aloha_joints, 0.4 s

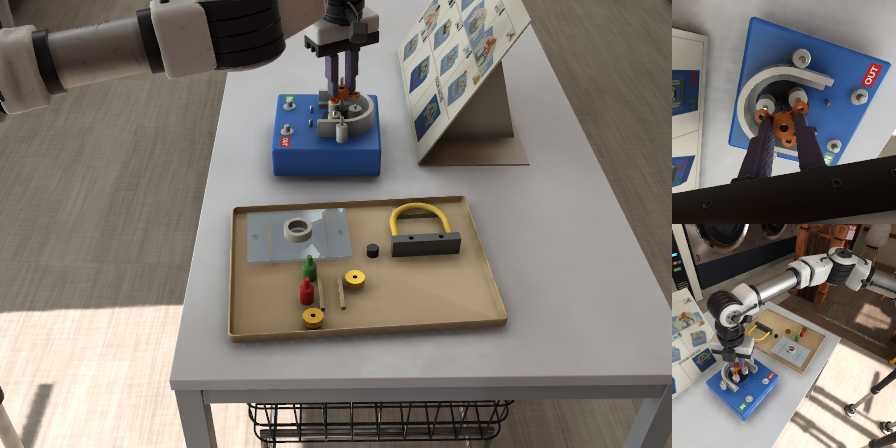R joints 5 97 -101 71 -80 83 -43, 786 305 126, 0 -1 -100, -96 -29 0, 22. Torso joints 594. Base. Camera 534 -769 750, 17 75 -64, 98 -22 0
[0.092, 1.696, -1.762, 1.238, -1.395, 1.445, -0.744, 0.20, 0.594, 0.000, 0.000, 0.000]

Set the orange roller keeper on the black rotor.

[0.090, 1.670, -1.781, 1.237, -1.414, 1.420, -0.742, 0.00, 0.594, 0.000, 0.000, 0.000]
